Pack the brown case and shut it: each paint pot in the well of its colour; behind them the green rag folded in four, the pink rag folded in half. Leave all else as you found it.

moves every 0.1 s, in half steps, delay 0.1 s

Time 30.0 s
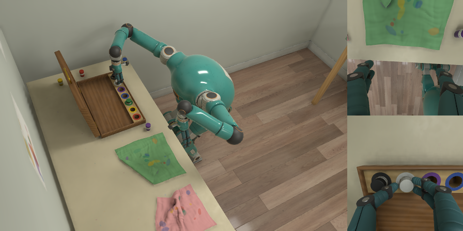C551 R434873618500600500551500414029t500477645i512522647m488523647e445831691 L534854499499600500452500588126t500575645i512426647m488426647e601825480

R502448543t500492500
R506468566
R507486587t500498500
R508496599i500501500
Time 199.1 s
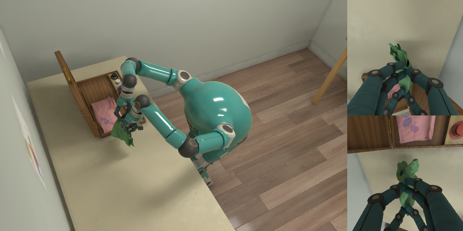C551 R455835508482594472584529546000t500493646i512507646m488505648e462816590 L465836490467594500416471454000t500509647i512490647m488496648e539806447

hold
hold
hold
hold
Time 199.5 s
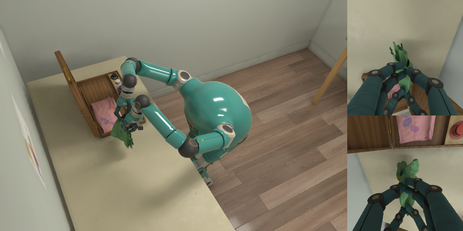C551 R455835508482594472584529546000t500493646i512507646m488505648e462816590 L465836490467594500416471454000t500509647i512490647m488496648e539807447

hold
hold
hold
hold
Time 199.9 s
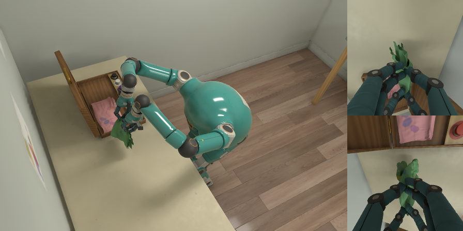C551 R455835508482594472584529546000t500493646i512507646m488505648e462816590 L465836490467594500416471454000t500509647i512490647m488496648e539807447

hold
B500499500
B500497499
B500493498
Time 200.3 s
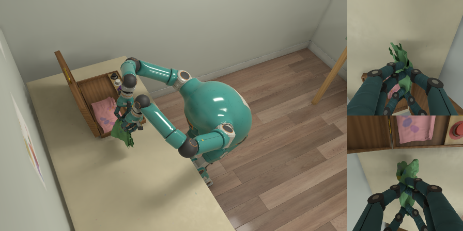C551 R455835508482594472584529546000t500493646i512507646m488505648e462816590 L465836490467594500416471454000t500509647i512490647m488496648e539807447

B500489497
B500486497
B501482496
B501479495
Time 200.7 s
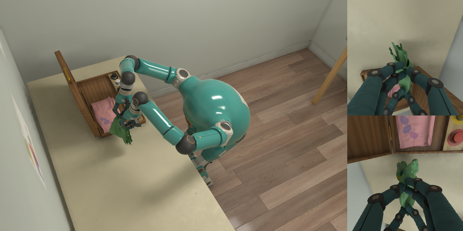C551 R453835514482594473584529545000t500493646i512507646m488505648e460816595 L462836496467594501416471455000t500509647i512490647m488496648e536807451

L498500500 B501476494
B500473493
B500470492
B500468492
